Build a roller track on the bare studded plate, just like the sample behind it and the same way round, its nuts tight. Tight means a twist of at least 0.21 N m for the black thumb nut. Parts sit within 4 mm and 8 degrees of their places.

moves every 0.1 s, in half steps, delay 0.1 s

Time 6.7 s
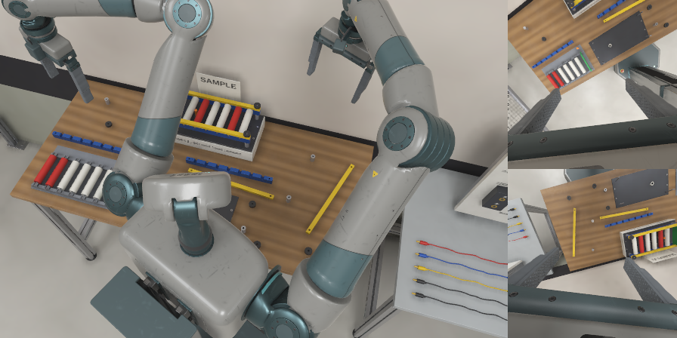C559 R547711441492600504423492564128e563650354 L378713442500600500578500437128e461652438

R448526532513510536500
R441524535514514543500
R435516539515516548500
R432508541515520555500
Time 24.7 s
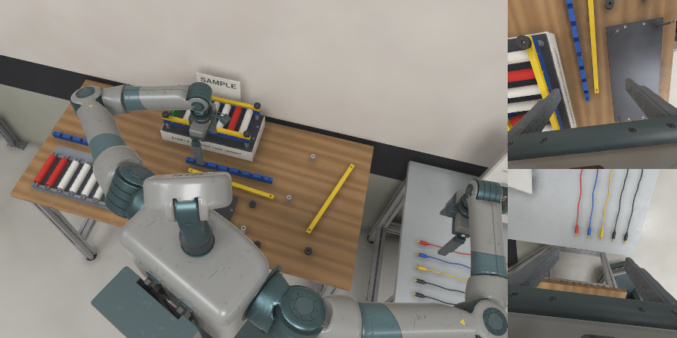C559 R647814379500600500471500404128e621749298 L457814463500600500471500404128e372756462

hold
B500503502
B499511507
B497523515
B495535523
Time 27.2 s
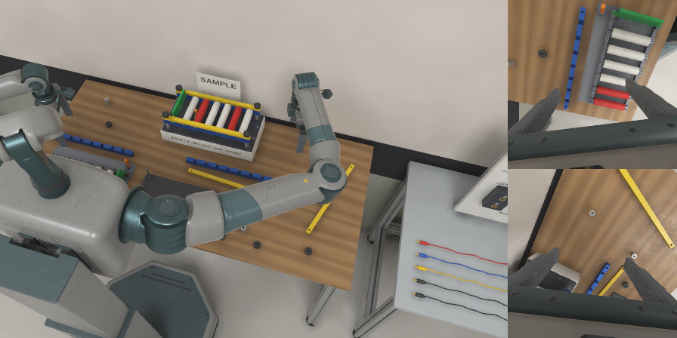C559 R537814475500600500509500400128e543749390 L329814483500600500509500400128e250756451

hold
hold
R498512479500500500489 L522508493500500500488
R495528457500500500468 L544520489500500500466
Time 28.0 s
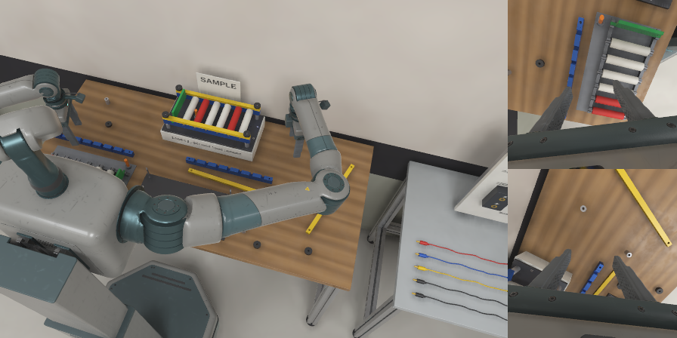C559 R535821466500600500509500400074e545751381 L339819480500600500509500400070e259764456

R488578388 L622558473e608558556
R487578390499500502481 L619560474502500501479e608550551
R486580396 L613560477
R489580409 L602562476
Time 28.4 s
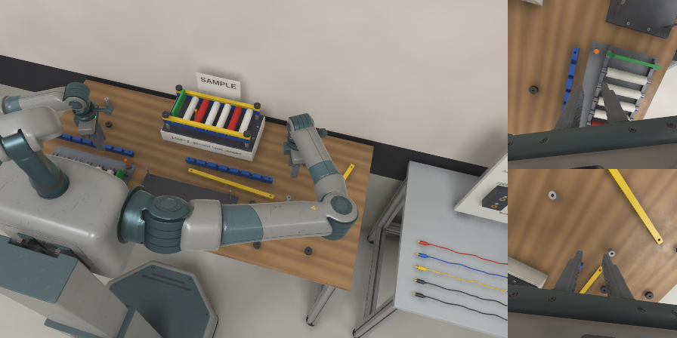C559 R533835447500600500510500400033e548753364 L360829476500600500510500400026e277775465

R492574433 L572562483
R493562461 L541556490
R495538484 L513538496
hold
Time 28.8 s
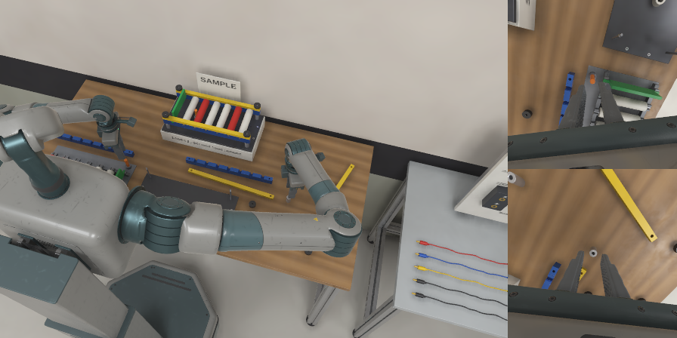C559 R532848435500600500510500400033e549755355 L374840472499600500510500400026e291784468

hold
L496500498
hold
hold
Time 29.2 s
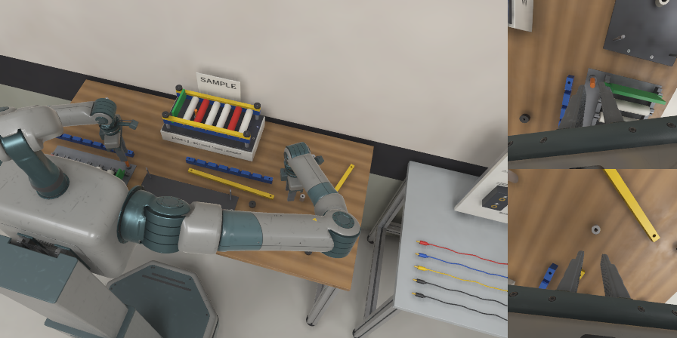C559 R532850434500600500510500400033e549756355 L375843472499600500510500400026e291785467

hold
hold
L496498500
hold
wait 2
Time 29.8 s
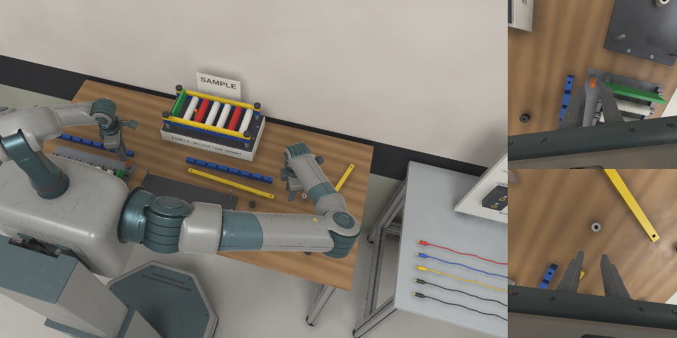C559 R532850434500600500510500400033e549756355 L375843473500600500510500400026e291785467

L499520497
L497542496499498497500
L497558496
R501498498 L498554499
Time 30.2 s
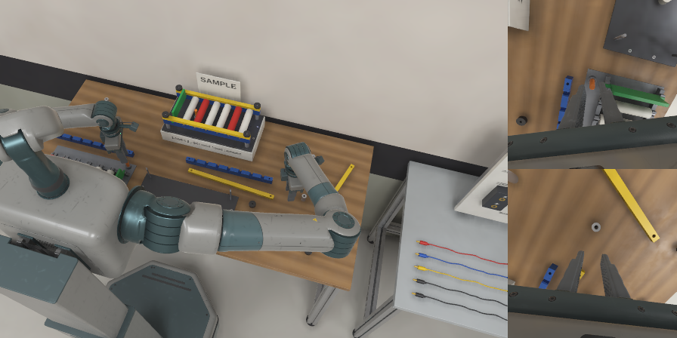C559 R532850434500600500510500400033e549756355 L375847472500600500510500401026e290786466

R515498501 L498536499
R533498501 L498518499502500501500
R555504506503498499500
R569510506
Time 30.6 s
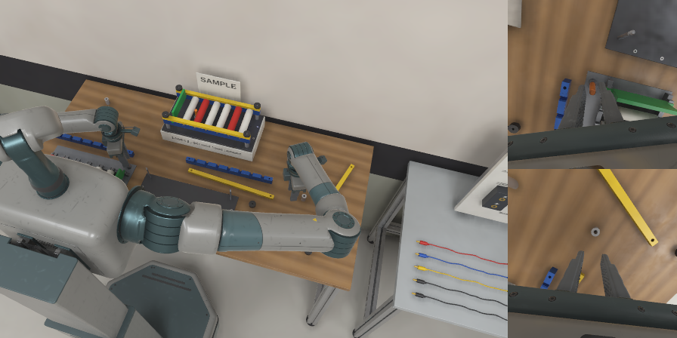C559 R535850434500600499510500400033e549755355 L374853472500600500511500401026e290789464

R563530505
R545544505
R521550502e493520521
R508544502
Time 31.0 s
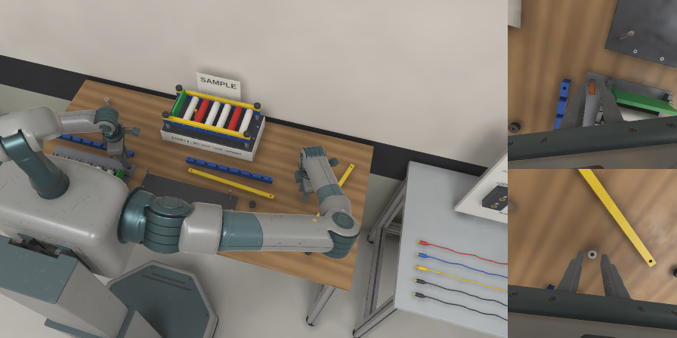C559 R545856435499600500511500401033e548756355 L375853472500600500511500401026e290789464

R502526501
R498512499
hold
hold
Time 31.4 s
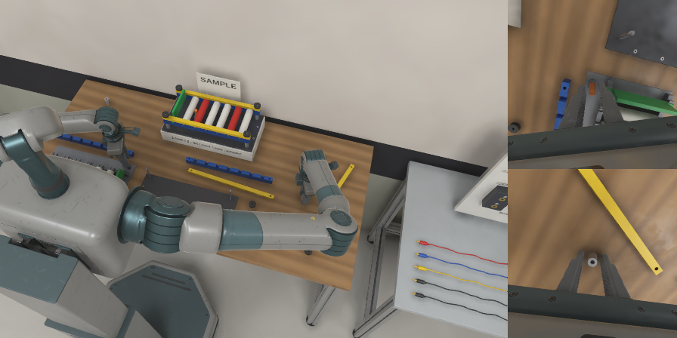C559 R546861436500600500511500401033e548758357 L375853472500600500511500401026e290789464

hold
R498496499500500500466 L498498499500500500474
hold
hold
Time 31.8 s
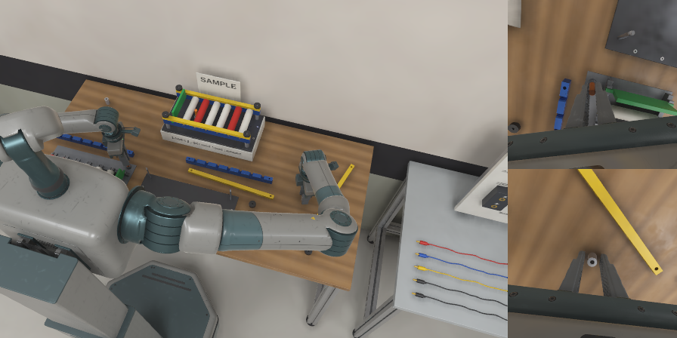C559 R546861436500600501511501401017e548758357 L375853472500600500511500401011e290789464

hold
R496494498 L498496499
R494474499 L498476499
R484452501 L494452499
R452440507 L477426506
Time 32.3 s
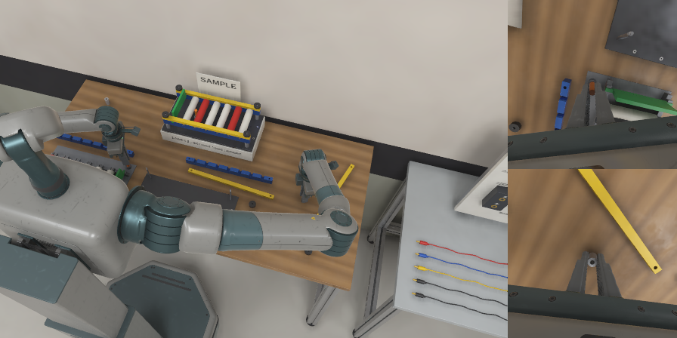C559 R546859436500600501511501401017e548758357 L375851472500600500511500401011e290789464

R414442510 L453414512
R384454515 L419426521
R370464516 L393446528498500499500
R365472518 L375464532
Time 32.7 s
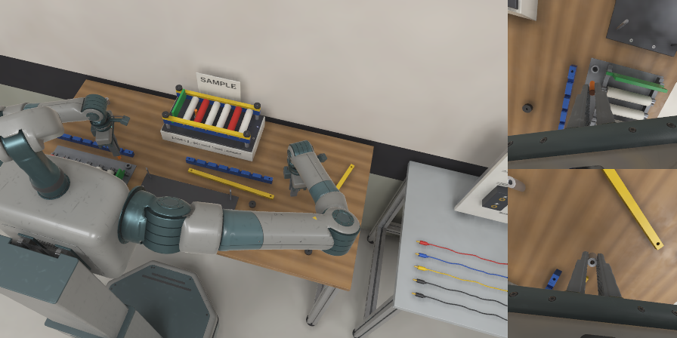C559 R532850438500600501511501401017e548756357 L366838475500600501510501401011e284782466

R363476517 L372470535
R363476517 L371472532
R364476515e478530569 L373472533
R366476516 L377472533
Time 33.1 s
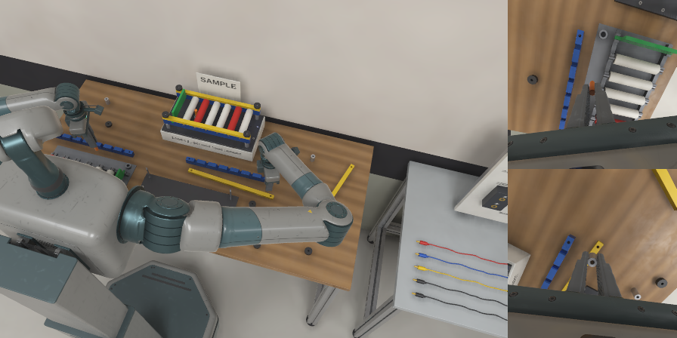C559 R509846441500600501511501401017e546760365 L345833481501600500510500401011e265770459

R366476516 L384476533
R365476518 L410494526
R364476515 L440514516
R366476516 L470518505
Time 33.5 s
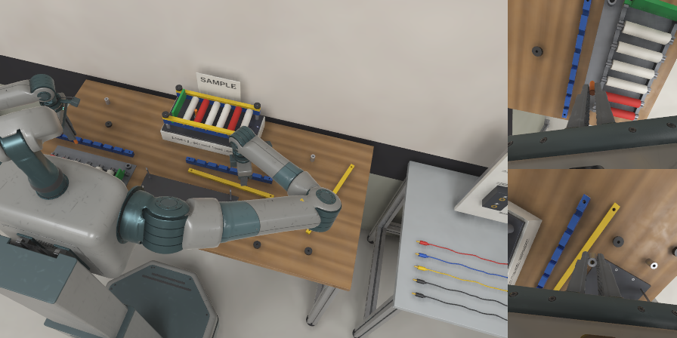C559 R486842445500600501511501401017e542766378 L326830487501600500510500401011e251759450

R367476517 L488512501
R367476517
R366476516
R364476515
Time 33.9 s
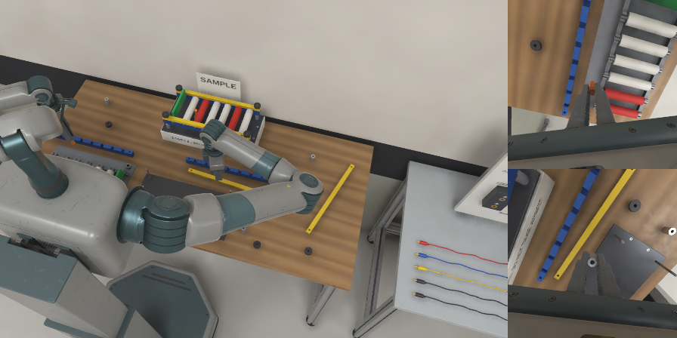C559 R463839448500600501511501401017e532773394 L324833488500600500511500401011e249758448

R365476518
R366476516e402516603
R366476516e404492608
R367476514e400480606
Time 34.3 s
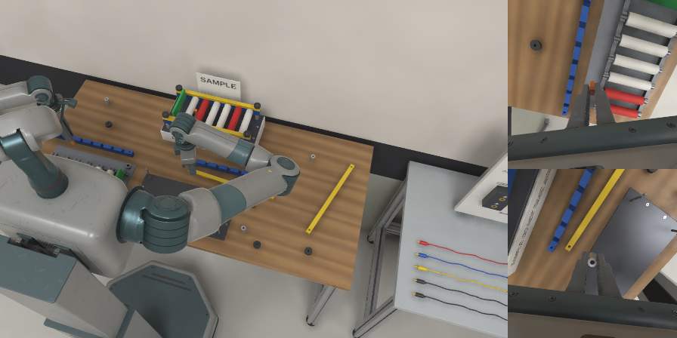C559 R440835452500600500511500401017e517779412 L324833488500600500511500401011e249758448

R366476516499500502500e400462606
R367476517e392470595
R368476515e387478584
R371480514e385478574
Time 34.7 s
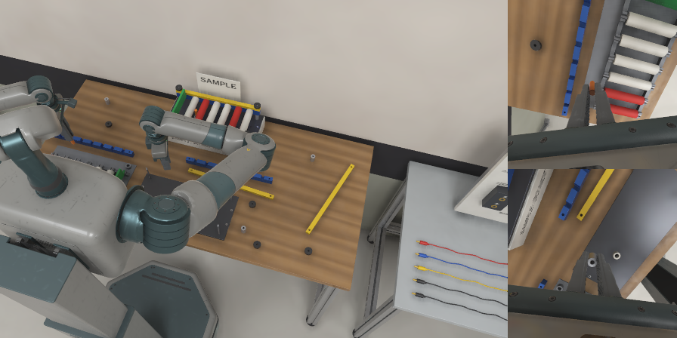C559 R417831456500600500511500401017e500774430 L324833488500600500511500401011e249758448

R380488515e392470566
R411508511e419480544
R445528506
R478528500
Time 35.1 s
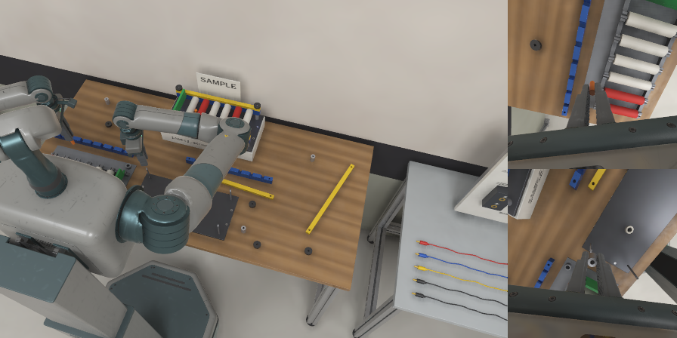C559 R397830458500600500511500401017e481770442 L324833488500600500511500401011e249758448

hold
hold
hold
hold
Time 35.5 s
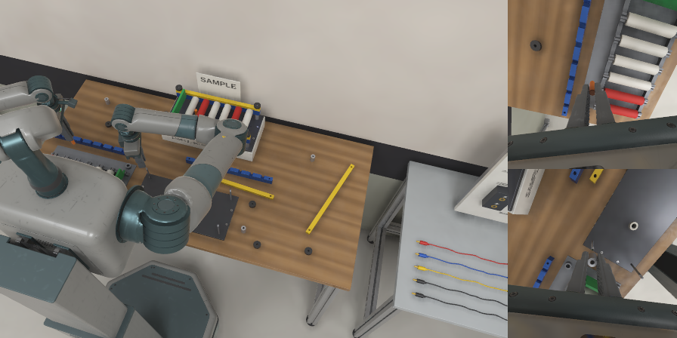C559 R396833459499600500510500401017e479771442 L324833488500600500510500401011e249758448

hold
hold
R504498497 L504496497
L505496496
hold
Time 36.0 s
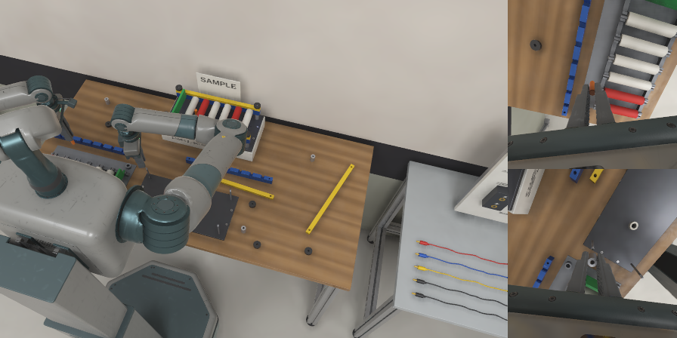C559 R396833459500600500511500401017e479772442 L324833488500600500511500401011e249758448

hold
L502498496
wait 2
R510506498
R516514499
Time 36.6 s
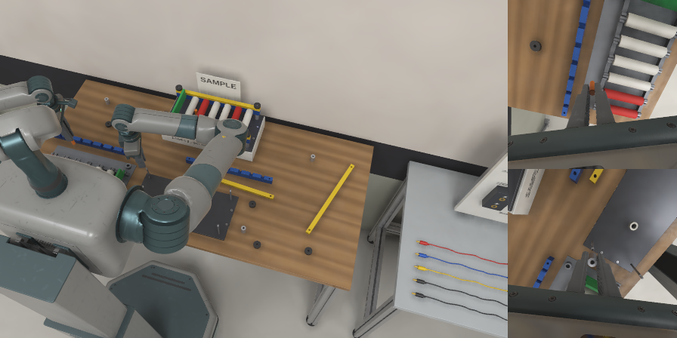C559 R396833459500600500511500401017e479771442 L324833487500600500511500401011e249758448

R516520499
R510522498
R504522497
R501524498501500498500
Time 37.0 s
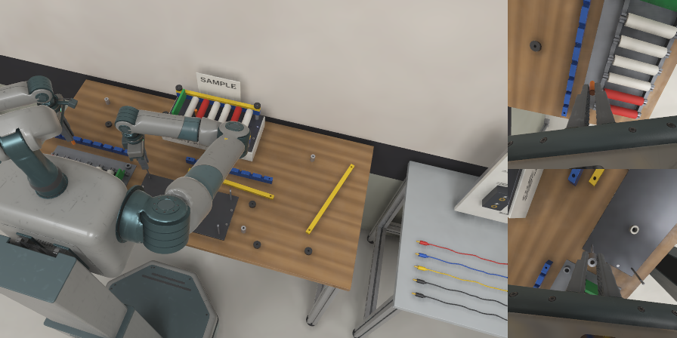C559 R398837459499600500511500401017e481773441 L324833487500600500511500401011e249758448

R501534498
R501550498
R502574496
R501588498
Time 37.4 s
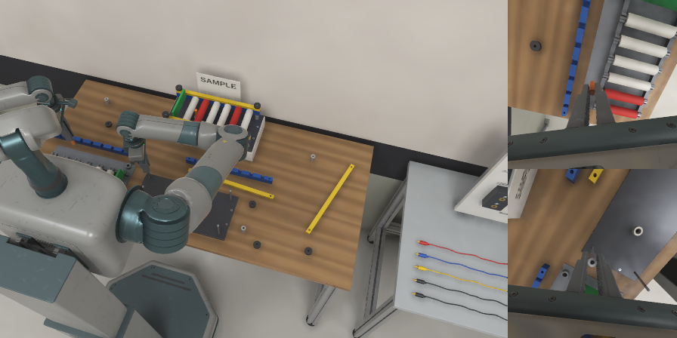C559 R398844459500600500510500401017e480776440 L324833487500600500511500401011e249758448

R502586496
R502568496
R501540498
hold
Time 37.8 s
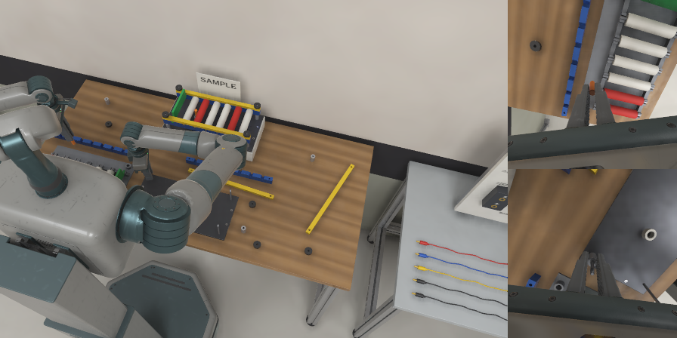C559 R398858459500600500511500401017e479783436 L324833487500600500511500401011e249758448

hold
hold
R501498498500500500515
hold
